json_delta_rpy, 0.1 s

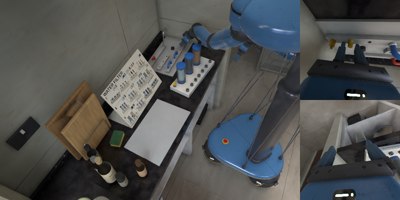R 355 -82 868, 27 13 -95, -43 90 0, 94. L 737 132 817, 52 22 -82, -39 92 0, 29. Base. Camera -513 856 1988, 59 -17 -79, -44 -89 -13

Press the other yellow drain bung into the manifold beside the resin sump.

{"left": {"grip": 0.00}}
